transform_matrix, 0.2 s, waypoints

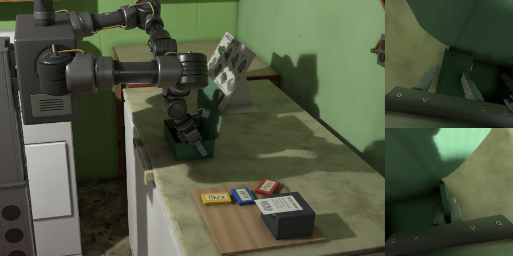R 560 -97 27, 51 -1 -86, -2 -100 0, 9. L 539 103 84, 35 0 -94, -1 -100 0, 62. Base. Camera 42 -1754 870, 25 88 -40, 96 -27 1
right matrix: 0.862 -0.022 0.506 0.560 -0.019 -1.000 -0.011 -0.097 0.506 0.000 -0.863 0.027; gripper: 0.009
left matrix: 0.937 -0.014 0.349 0.539 -0.014 -1.000 -0.002 0.103 0.349 -0.003 -0.937 0.084; gripper: 0.062
base: 0.000 0.000 0.000

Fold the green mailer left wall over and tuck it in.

right matrix: 0.857 -0.021 0.515 0.560 -0.018 -1.000 -0.011 -0.096 0.515 0.001 -0.857 0.025; gripper: 0.008
left matrix: 0.939 -0.014 0.343 0.540 -0.067 -0.988 0.143 0.103 0.337 -0.157 -0.928 0.056; gripper: 0.054
base: 0.000 0.000 0.001
